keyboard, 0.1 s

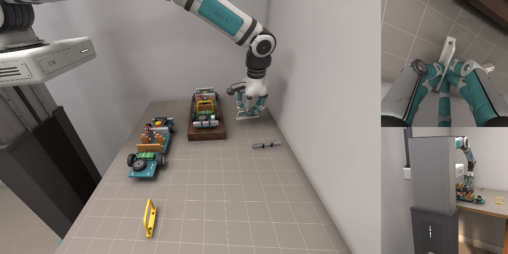R 197 349 614, -1 99 16, 52 -13 84, 8, tips 0 -13 146, 12 -3 146, 6 9 146, -8 11 146, -12 -4 146. Base. Camera 406, -6 55 84, 99 11 0

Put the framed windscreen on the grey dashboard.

> a15 r12 s3 e1 x8
